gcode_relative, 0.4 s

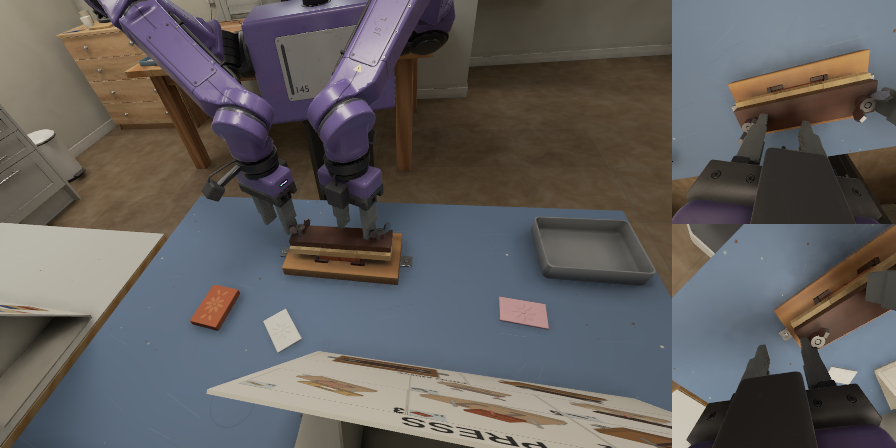R 487 -104 84, 0 0 -100, 60 80 0, 46. L 518 43 83, 0 0 -100, -59 -80 0, 46. Base. Camera 953 61 508, -72 -9 -69, 1 99 -14

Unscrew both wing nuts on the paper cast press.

T1 G91 G1 X18.6 Y23.3 Z0.5
T2 G91 G1 X19.9 Y23.6 Z-0.1
M100 (base) 0.1 0.0 0.0
